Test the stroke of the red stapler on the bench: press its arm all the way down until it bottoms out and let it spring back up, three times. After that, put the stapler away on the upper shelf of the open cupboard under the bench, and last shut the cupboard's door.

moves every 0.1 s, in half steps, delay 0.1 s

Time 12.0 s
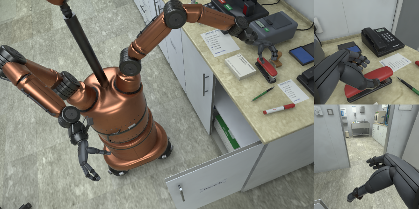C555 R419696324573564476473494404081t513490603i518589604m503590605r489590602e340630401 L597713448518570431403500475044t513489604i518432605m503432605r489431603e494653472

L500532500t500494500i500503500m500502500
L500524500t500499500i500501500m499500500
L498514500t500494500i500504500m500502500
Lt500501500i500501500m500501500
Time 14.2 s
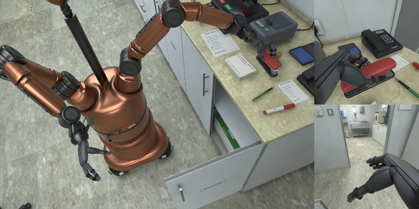C555 R419696324573564476473494404081t513490603i518589604m503590605r489590602e340630401 L595707448518570431403500475031t512482604i517439605m503439605r490444602e490649471

L487478496
hold
hold
L500498500
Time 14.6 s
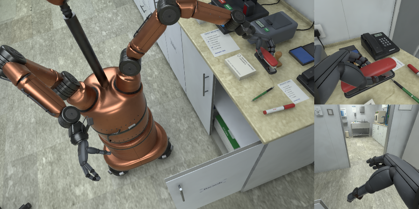C555 R419696324573564476473494404081t513490603i518589604m503590605r489590602e340630401 L592702447518570431403500475031t513482604i517439605m503439605r490444602e487646470

L497496496
L481494475500498500500
L466494450500494500500
L451490428500492500500
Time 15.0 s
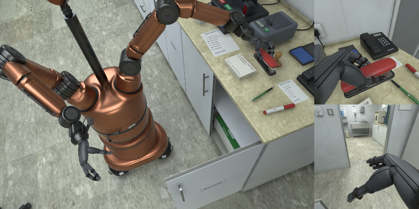C555 R419696324573564476473494404081t513490603i518589604m503590605r489590602e340630401 L589701441520570431404500473031t512482604i517439605m503439605r490444602e484643469

L443490417500490500500
L446490421500490500500
L452492432502490500500
L458494441502492500500
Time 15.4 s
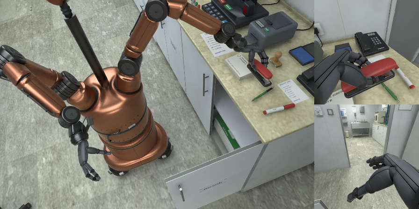C555 R419696324573564476473494404081t513490603i518589604m503590605r489590602e340630401 L579699426524570432406500466031t512482604i517439605m503439605r490444602e477638467

L469496455500496500500
L477496468500498502500e486490478
L481498473500496502500e486490472
L479496467t503484497r499502499e484490470
